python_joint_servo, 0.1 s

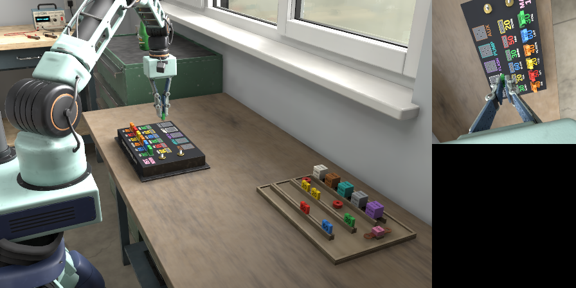R joints -39 49 19 74 -16 61 -30, 418 460 127, -1 -1 -100, -100 1 1, 8. Torso joints 370. Base. Camera -14 -897 645, 38 83 -41, 91 -42 0
arm.servo_j([-0.682, 0.859, 0.324, 1.286, -0.286, 1.057, -0.519])
arm.gripper.move(0.008)
torso.move(0.370)
base.move(0.000, 0.000, 0.000)

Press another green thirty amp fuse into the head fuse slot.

arm.servo_j([-0.768, 0.932, 0.322, 1.155, -0.290, 1.107, -0.465])
arm.gripper.move(0.000)
